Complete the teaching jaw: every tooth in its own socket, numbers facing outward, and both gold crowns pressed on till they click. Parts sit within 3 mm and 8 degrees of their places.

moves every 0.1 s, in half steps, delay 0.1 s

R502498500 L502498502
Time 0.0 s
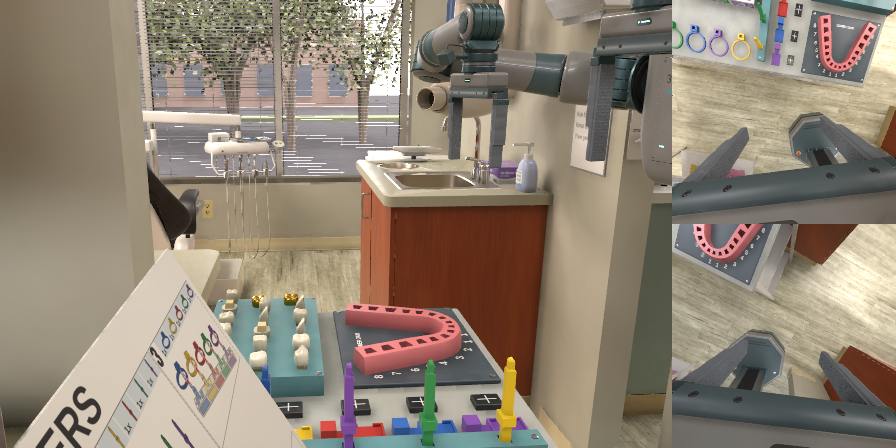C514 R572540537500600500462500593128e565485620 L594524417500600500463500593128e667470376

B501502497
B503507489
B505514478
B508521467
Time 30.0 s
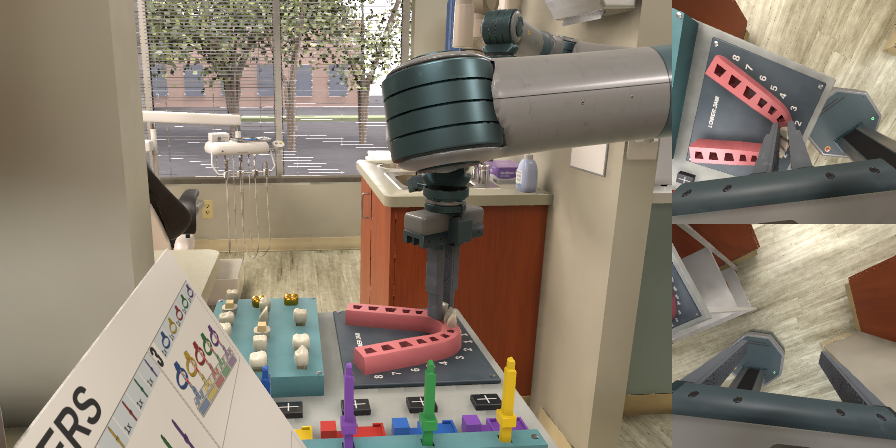C514 R589540561500600500543500590128e646485622 L545592465500600500583500556014e529507384

L502498500500500500516
hold
hold
hold
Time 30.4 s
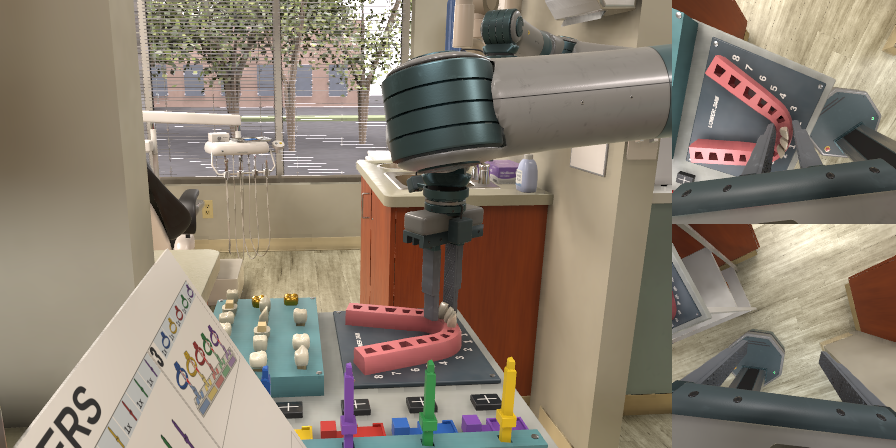C514 R589540561500600500543500590128e646485622 L545592466500600500583500556030e529507384

hold
L502488498
L502474498
L498460498500502500500
L492450497500506500500
L470456496500512500500
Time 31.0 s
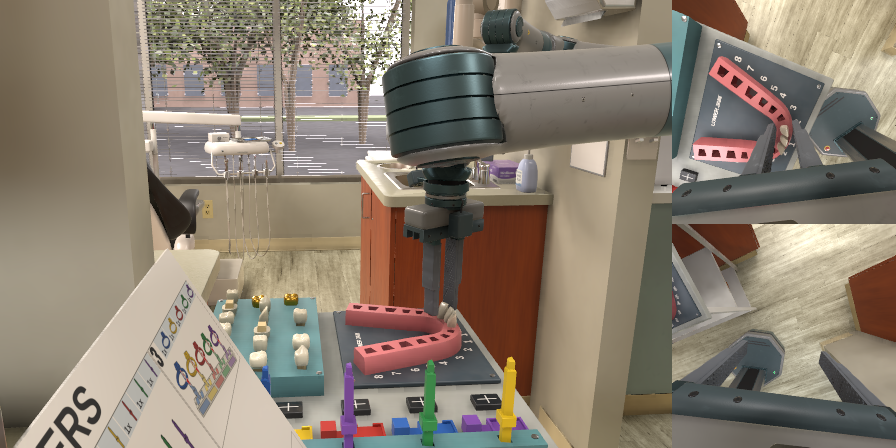C514 R589540561500600500543500590128e646485622 L545589465500600500583500555030e529505384

L444466494500518500500
L414482490500520500500
L393490487500522500500e503484484
L377496485500522502500
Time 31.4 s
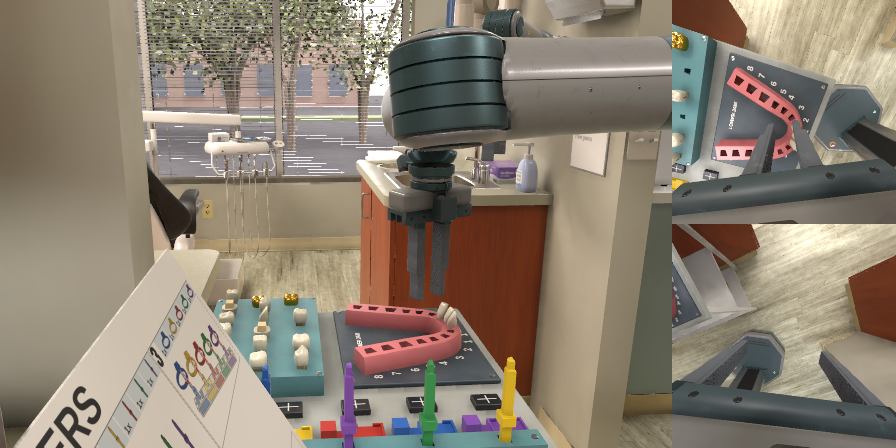C514 R589539561500600500543500590128e646485622 L538583465500600500588500548030e529501381

L371498485500522502500
L369498483500522502500
L369498483500522502500
L369498483500522502500
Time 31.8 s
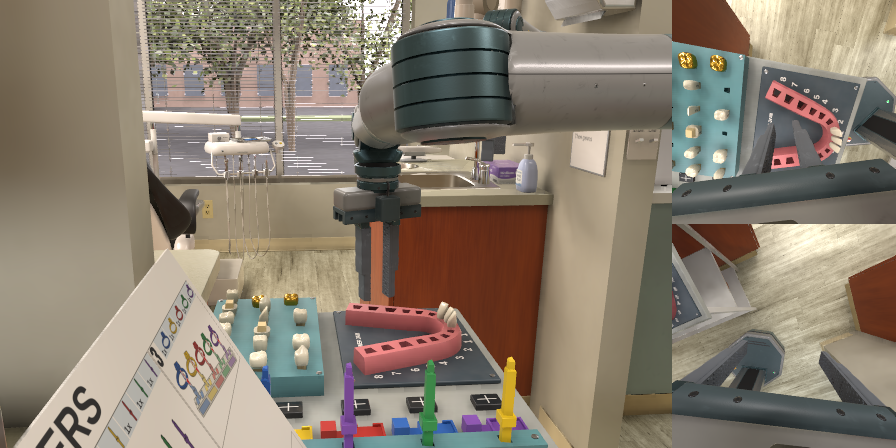C514 R589539561500600500543500590128e646485622 L516583462501600500593499537030e530500380

L369498485500522502500e490500531
L369498485500522502500e489500537
L371498485502522502500e487502545
L387504486500522502500
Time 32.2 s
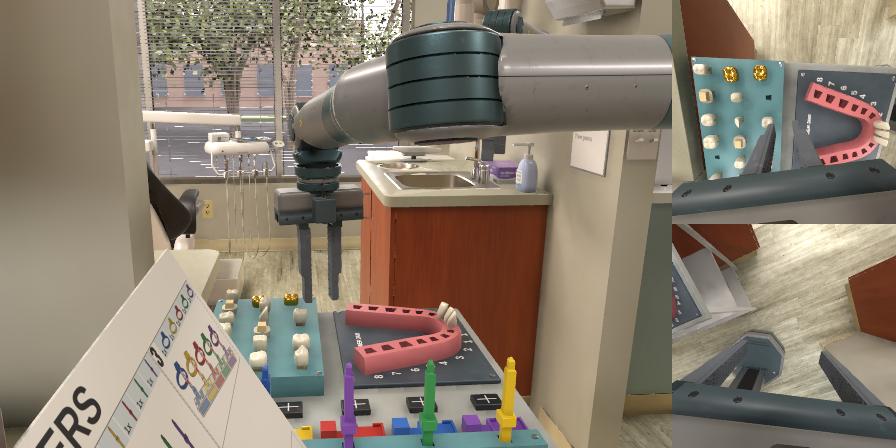C514 R589539560500600500543500590128e646485622 L494583460501600500597499524030e529500384

L405510487500522504500
L434524491500520504500
L460538495500516504500
L482544499
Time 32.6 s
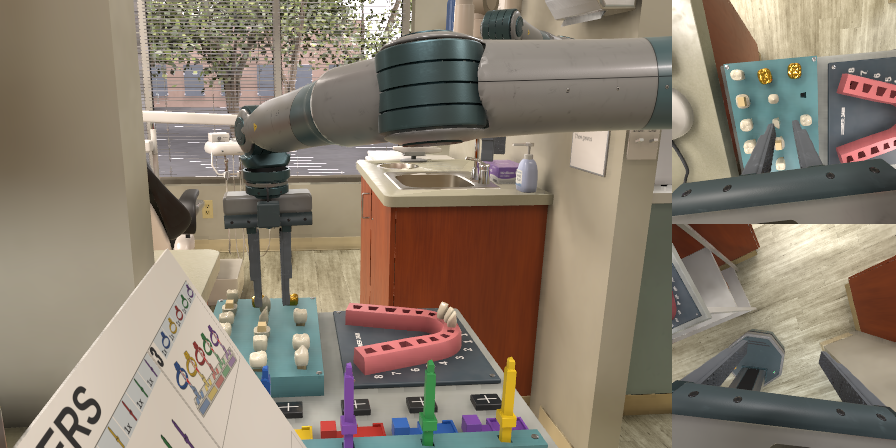C514 R589540561500600500543500590128e646485622 L477584458501600500599499512030e527502390

L496538500
L500524500
hold
hold
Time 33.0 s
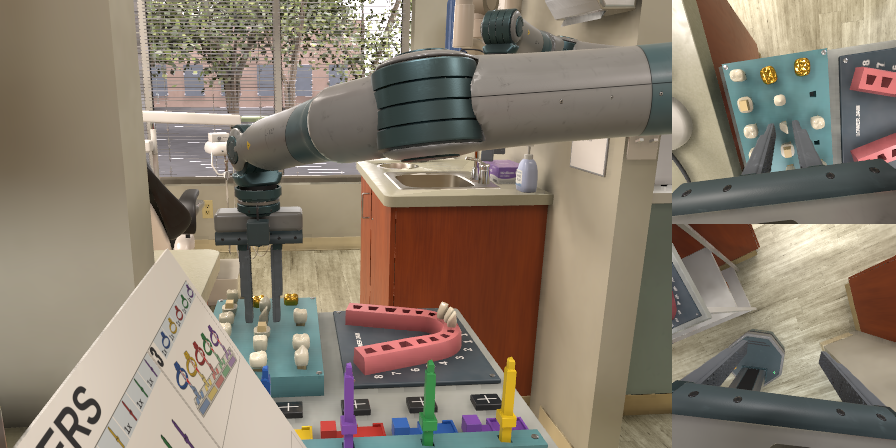C514 R589539560500600500543500590128e646485622 L474591458500600500600500508030e527505392

hold
hold
L502498498500500500483
hold
hold
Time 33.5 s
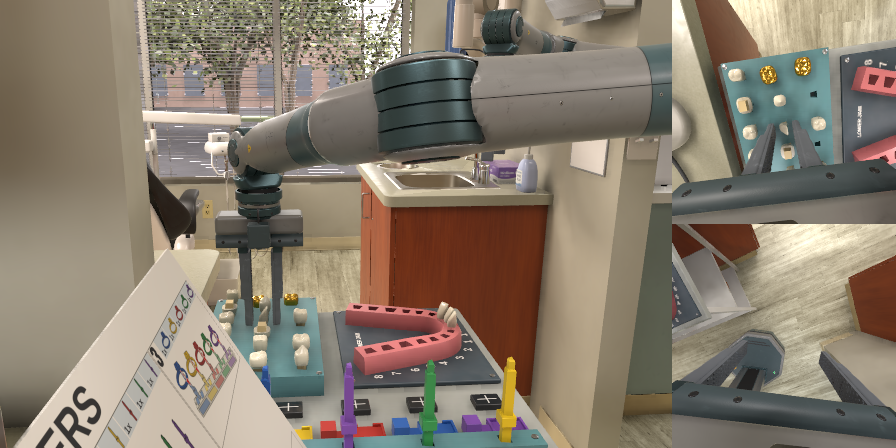C514 R589539561500600500543500590128e646485622 L474592458500600500600500508030e527506392

hold
L502492500
L502480500
L502462500500502500500
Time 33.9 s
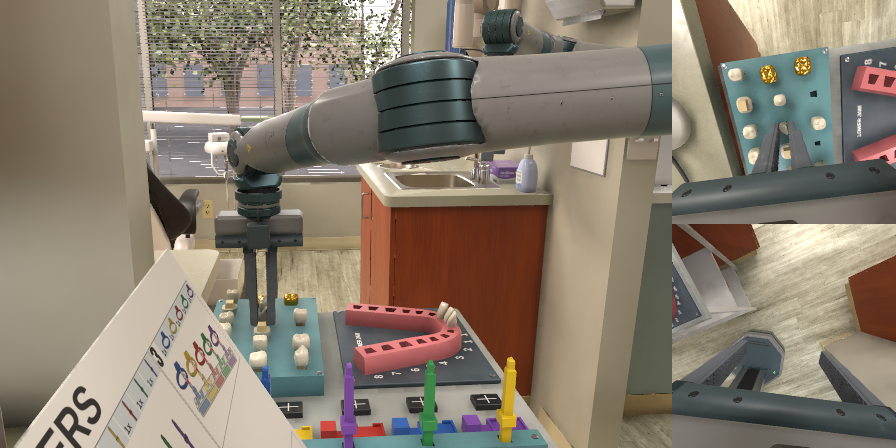C514 R589539560500600500543500590128e646485622 L474591458500600500600500508015e527506392

L504444500500504500500
L512436499500506500500
L524438498500512500500e503466484
L546450495500516500500
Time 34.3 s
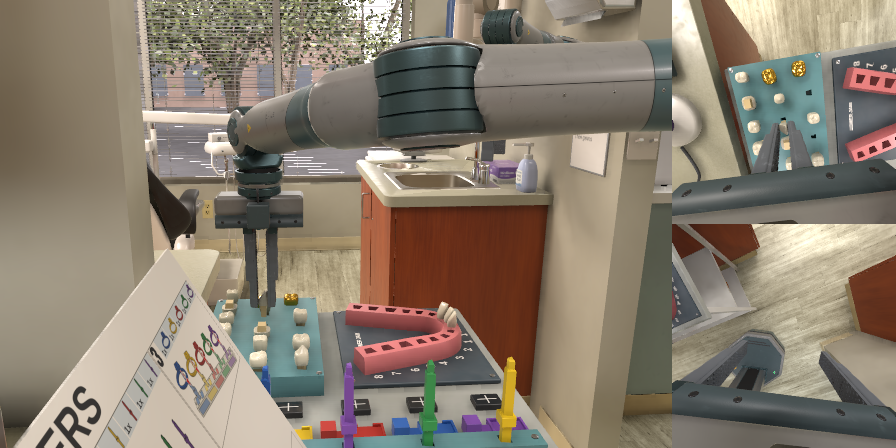C514 R589540560500600500543500590128e646485622 L475583458500600500600500505015e527503391

L573466493500518500500
L599480491500520500500
L615490488500520498500
L625494487500520498500e518492449
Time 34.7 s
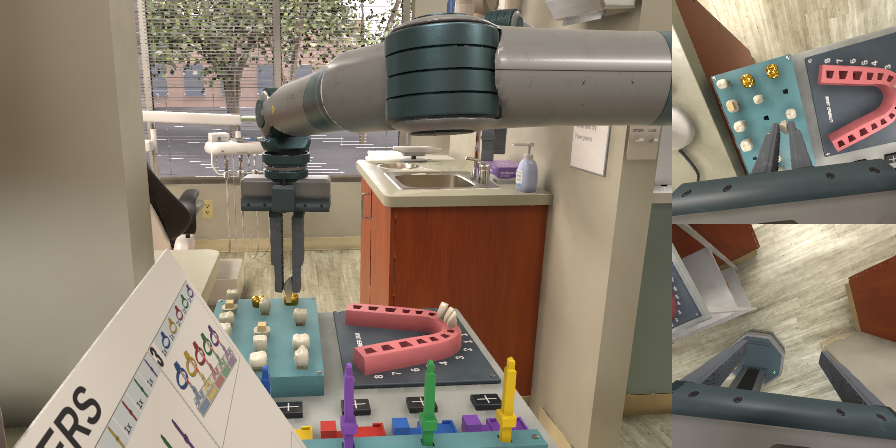C514 R589539561500600500543500590128e646485622 L487578457499600500600501495015e529498384

L629498487500520498500
L631498487500520498500
L633498489500520498500
L631498487500520498500
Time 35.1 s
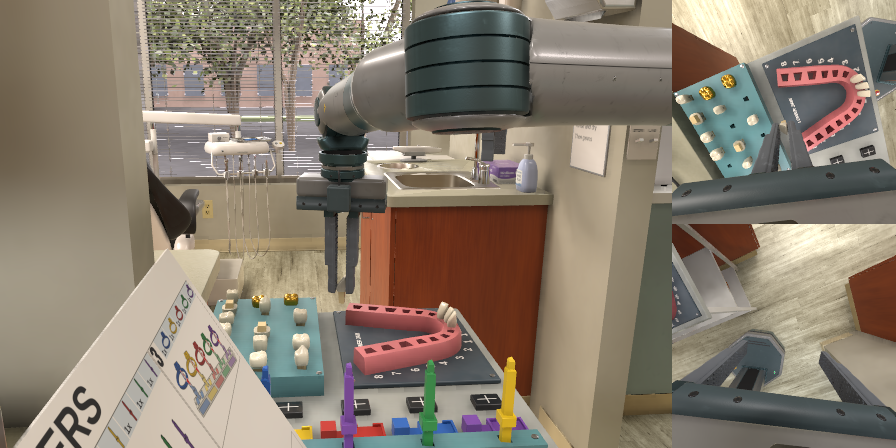C514 R589539560500600500543500590128e646485622 L508577454499600500599501483015e532497374

L633500489500520498500
L631498489500520498500e510502479
L627498489500520498500e507498486
L615502488498520498500e500500494
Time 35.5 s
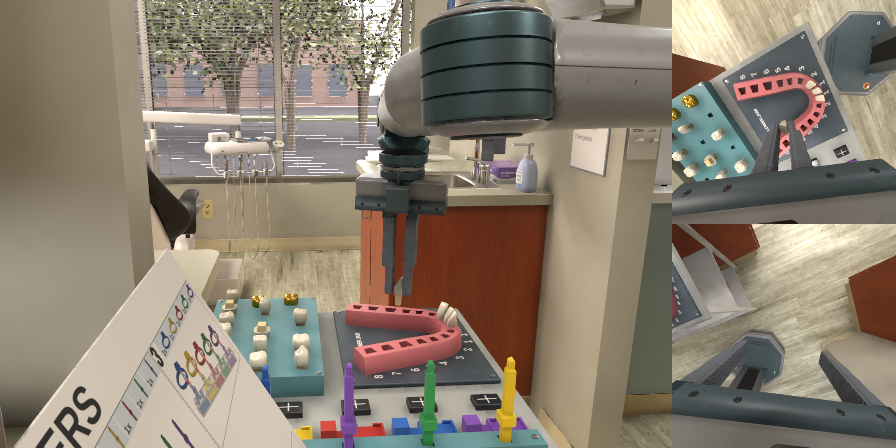C514 R589539560500600500543500590128e646485622 L529577453499600500596501472015e534498369

Re496504500 L597512491498520498500e500506500
L575524493498520498494
L548540495500516498500
L528542498500512498500
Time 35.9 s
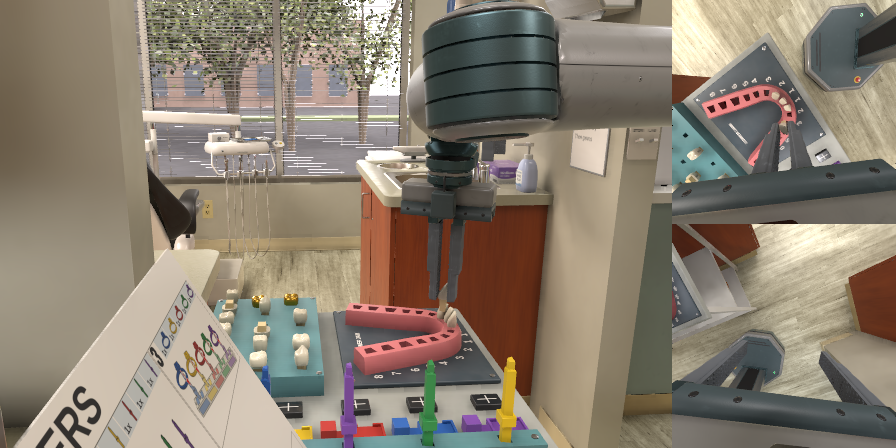C514 R589540560500600500543500590128e646485622 L544580451499600500592501461014e535498368

L514538499
L506528498
hold
hold
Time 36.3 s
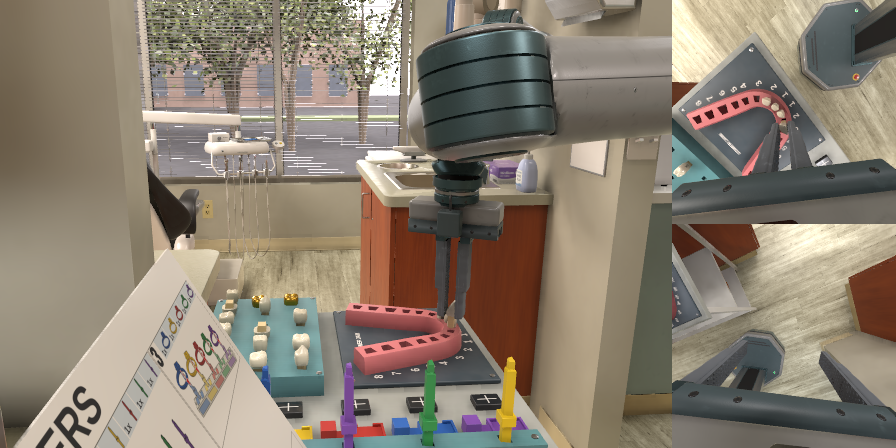C514 R589539560500600500543500590128e646485622 L547586451500600500590500457014e535502368

L502500500
hold
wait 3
L502502500
L502506500
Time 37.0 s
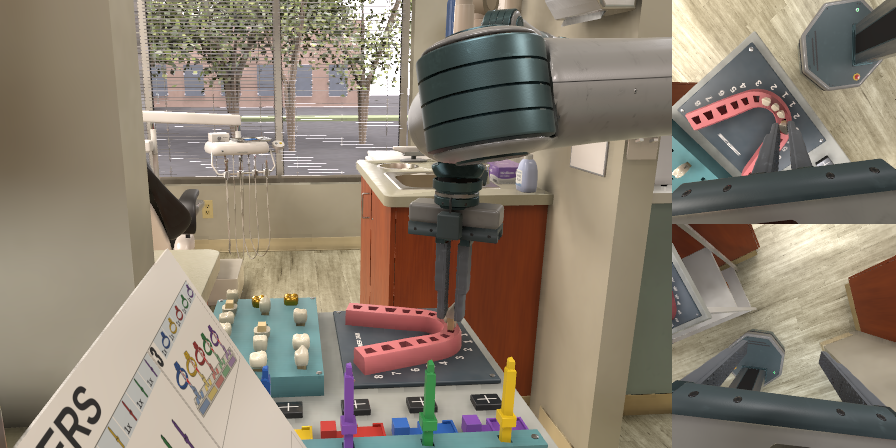C514 R589539560500600500543500590128e646485622 L547587451500600500591500457014e535503368

L502510500
L502512500
L502512500
L502514500
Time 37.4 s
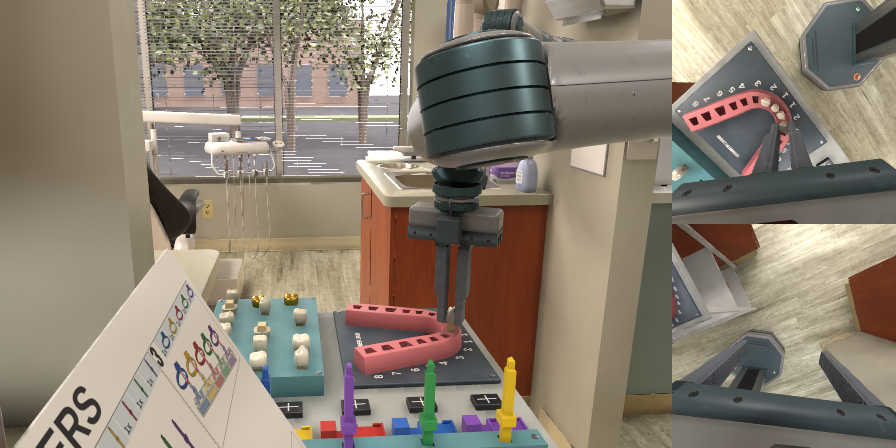C514 R589539560500600500543500590128e646485622 L547588451500600500591500457014e534504369

L502514500
L502514498
L502512498
L502510498
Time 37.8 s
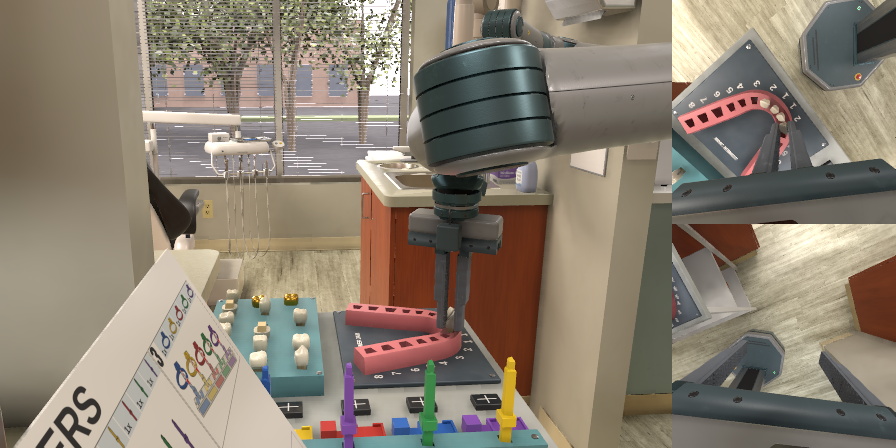C514 R589539560500600500543500590128e646485622 L547591451500600500591500457014e534505369

hold
hold
hold
L502498500500500500519
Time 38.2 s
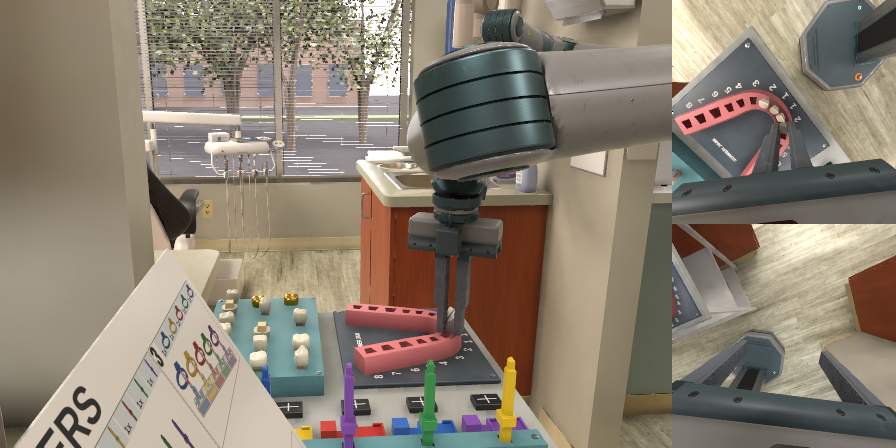C514 R589539560500600500543500590128e646485622 L547592451500600500591500457014e534506369

hold
hold
hold
hold
L502490500
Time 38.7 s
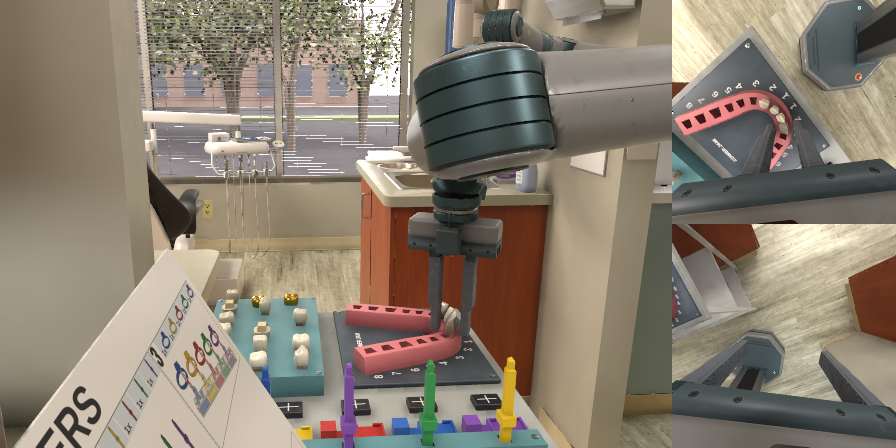C514 R589539560500600500543500590128e646485622 L547592451500600500591500458033e534506369

L502478500
L498462498500498500500
L494452496500494500500
L479454488500488500500
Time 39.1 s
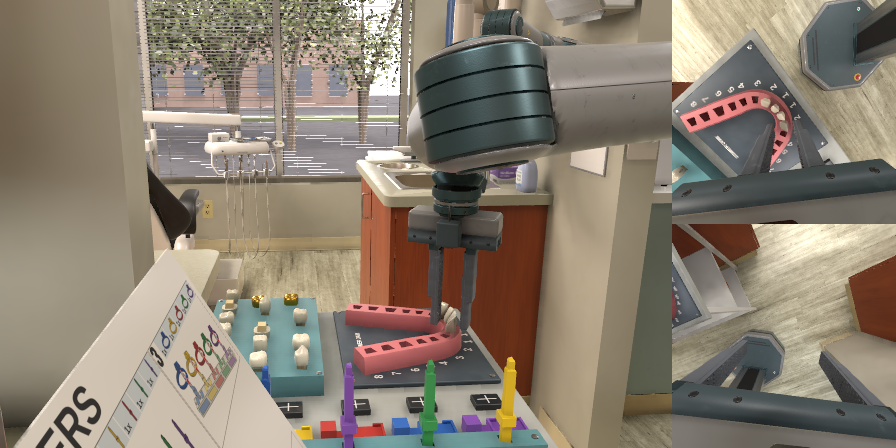C514 R589540561500600500543500590128e646485622 L546588451500600500591500458033e534504369

L455464477500482500500
L428478463500478500500e519480461
L403488451500476500500
L388494442500474500500
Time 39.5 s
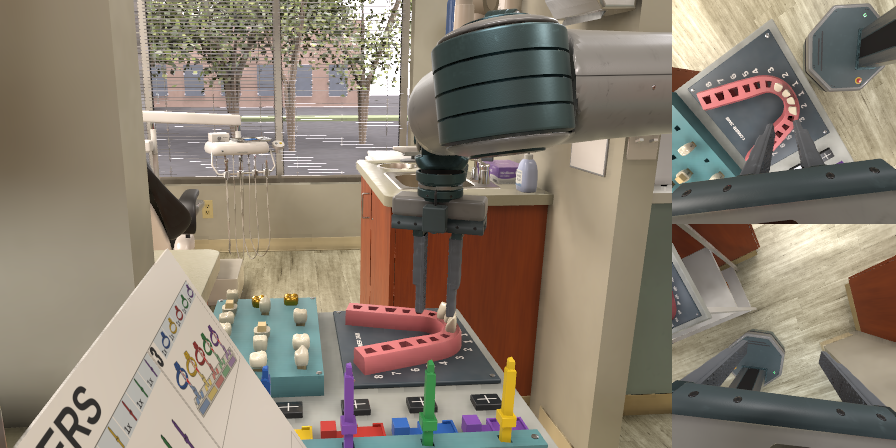C514 R589540561500600500543500590128e646486622 L538583447500600500595500467033e537501364

L382498438500474500500
L380498438500474502500
L378498437500474502500
L380498440500474502500
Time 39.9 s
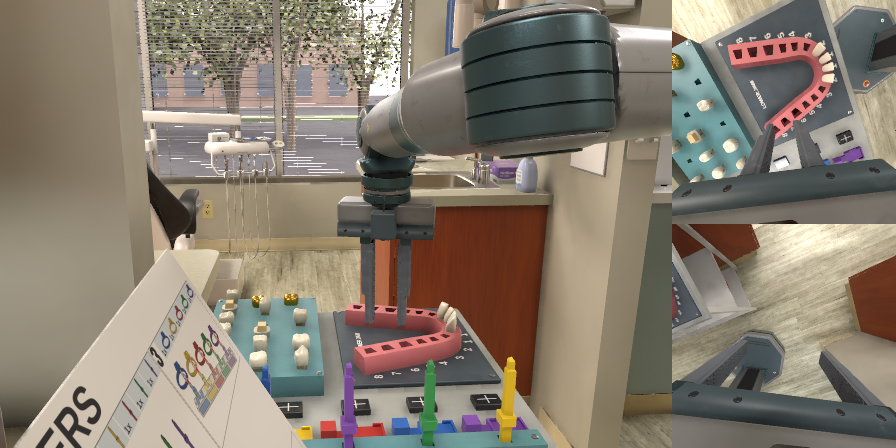C514 R589539560500600500543500590128e646486622 L518583437501600500598499482033e541500357

L382498440500474502500e500496498
L393502446500476502500
L409508454498476502500
L434520467498478502500
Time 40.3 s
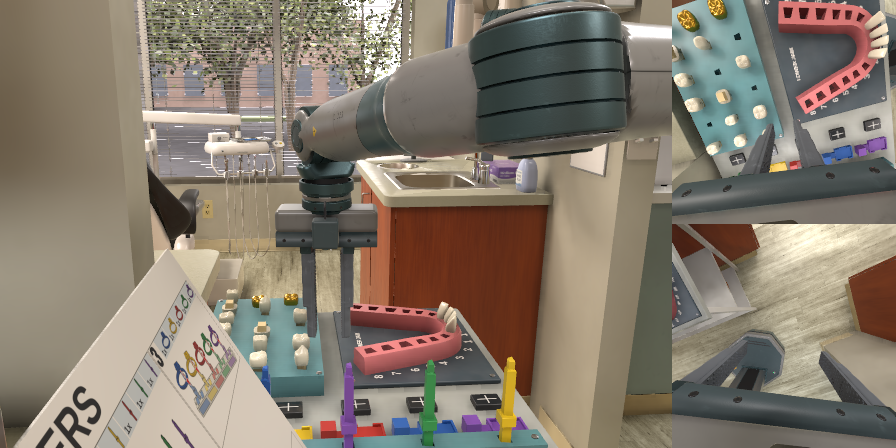C514 R589539560500600500543500590128e646485622 L499583427501600501600499496033e542500355

L459536479498482504500
L481542491500488504500
L494538496
L500524500
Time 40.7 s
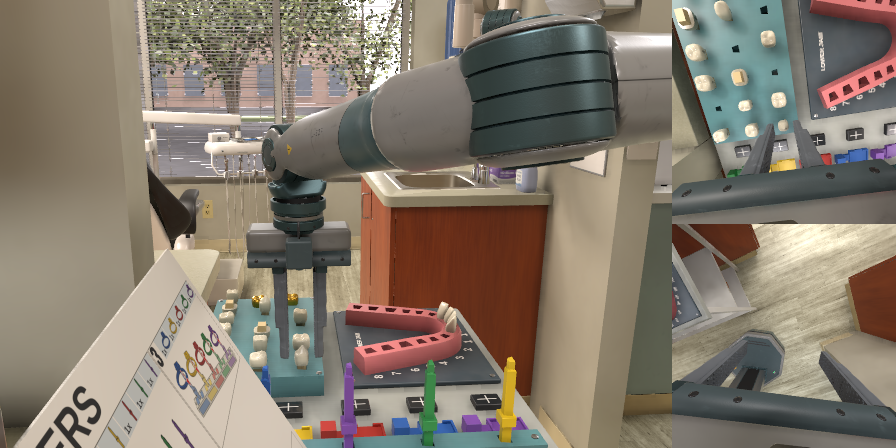C514 R589540560500600500543500590128e646485622 L491589424501600500600499506033e541502357

L502512500
L502504500
hold
hold
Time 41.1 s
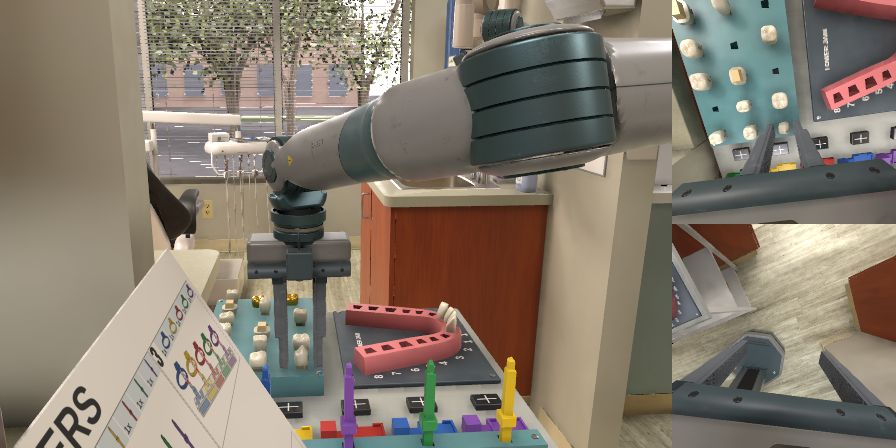C514 R589539560500600500543500590128e646485622 L491592424500600500600500507033e541503357

L502498500500500500483
hold
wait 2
L502496500
L502488500
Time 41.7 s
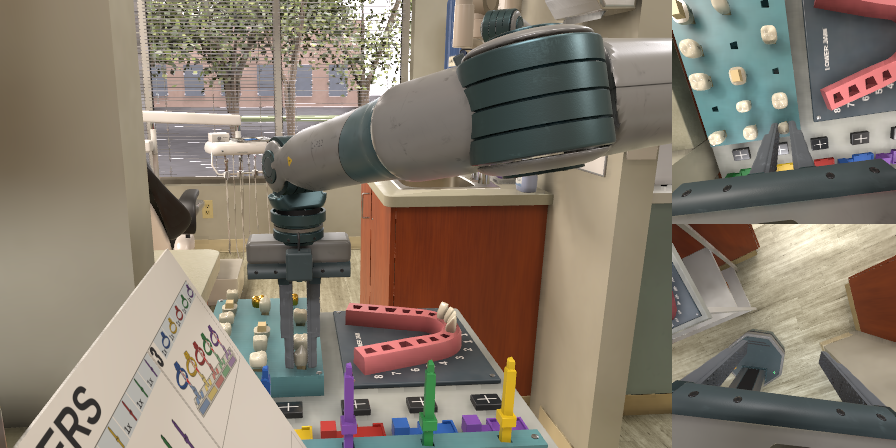C514 R589539560500600500543500590128e646485622 L491592424500600500600500507018e541503357

L502474500
L504456500500502500500
L506440502500506500500
L514436505500516500500e500474498
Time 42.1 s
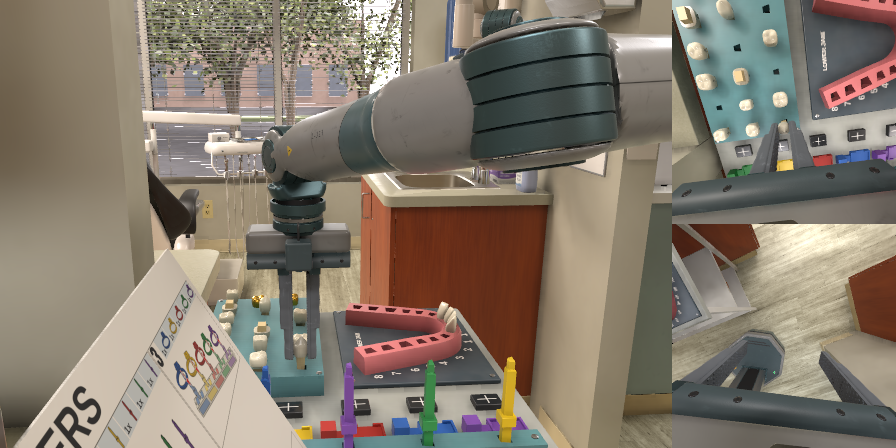C514 R589539560500600500543500590128e646485622 L491587424500600500600500506018e541502356

L525442512500526500500
L547454521500534500500
L570472531500538500500
L590482538500538500500
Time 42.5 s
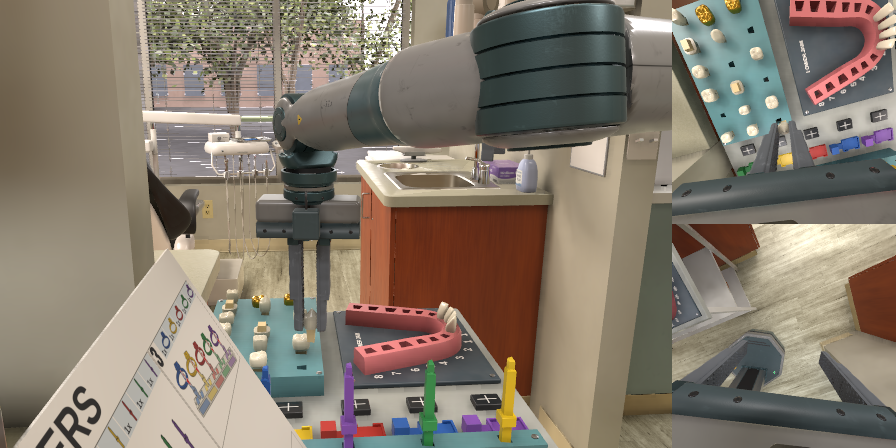C514 R589539560500600500543500590128e646485622 L496579426500600500600500492018e542498355

L601492543500540500500
L607496546500540500500
Re500502500 L609498548500540498500e491496513
L609498548500540498500
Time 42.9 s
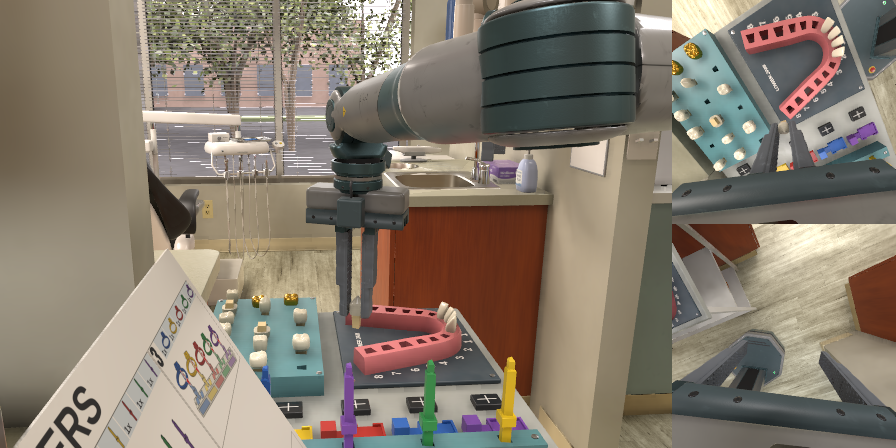C514 R589539560500600500543500590128e646485622 L512577433499600500595501469018e543498354

L609498548500540498500
L607498548500540498500
L605498547500540498500
L595504543500540498500
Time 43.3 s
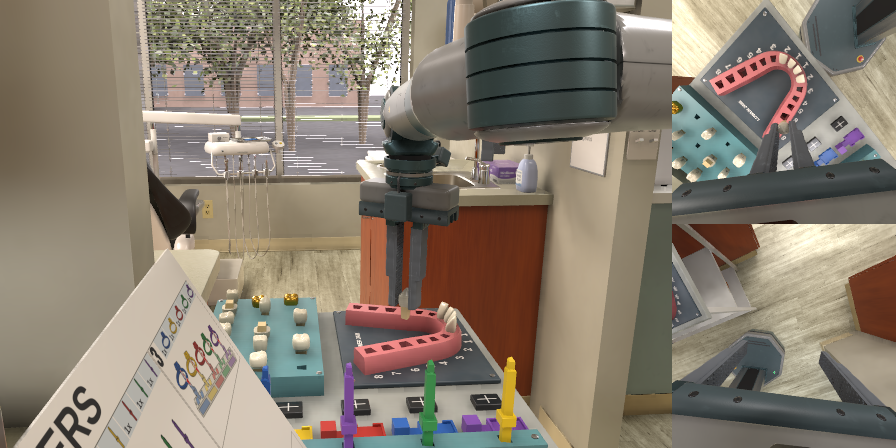C514 R589539560500600500543500590128e646485622 L530577441499600500585501448018e541498357

L580514534500540498493
L556528524500536498500
L535542514500528498500e486514523
L520544507500520500500e491518517
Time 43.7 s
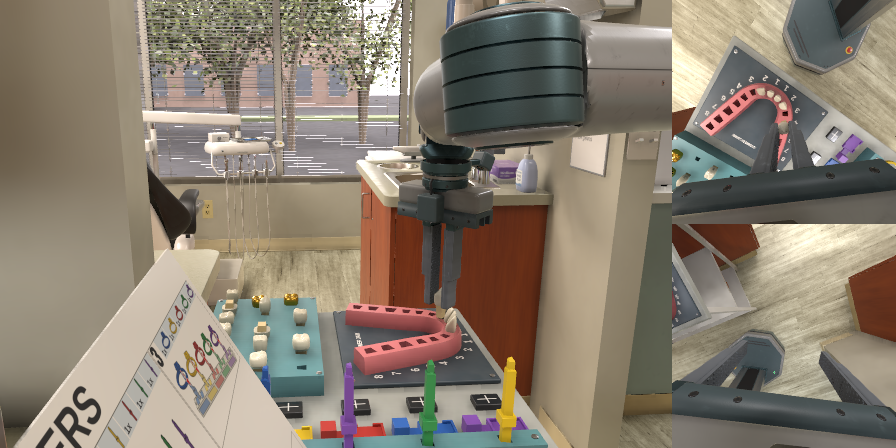C514 R589539561500600500543500590128e646485622 L542580447500600500572500430017e538499362

L510536503e495516508
Re498504500 L504522500e498512504
L502510498
hold
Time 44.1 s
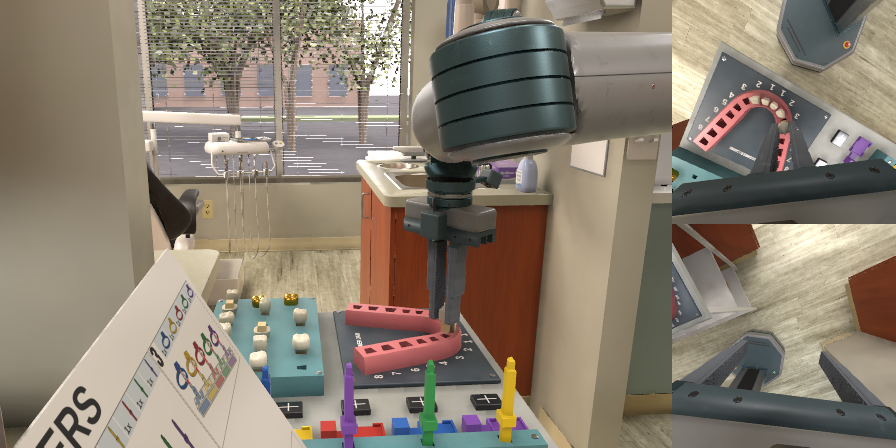C514 R589539560500600500543500590128e646485622 L543586447500600500567500426017e537502364

L502498500
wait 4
L502500500
L502506500
L502510500
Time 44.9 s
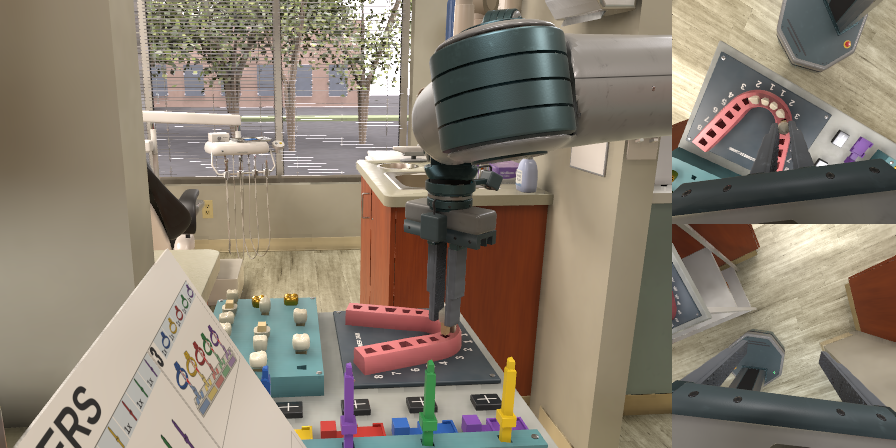C514 R589539560500600500543500590128e646485622 L543587447500600500567500426017e537502364

L502512500
L502512500
L502514500
L502514500
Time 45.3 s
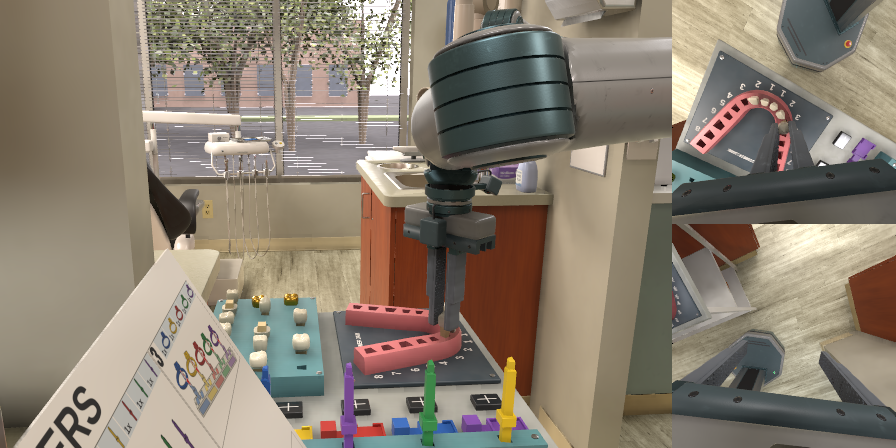C514 R589539560500600500543500590128e646485622 L543589447500600500567500426017e537503364

L502514498
L502512498
L502510498
hold
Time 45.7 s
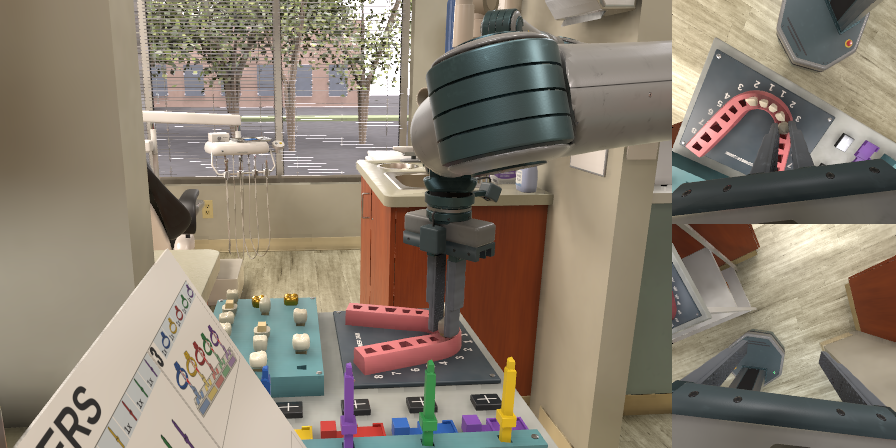C514 R589539560500600500543500590128e646485622 L543591447500600500567500426017e536504365

L502502500
hold
hold
L502498500500500500516
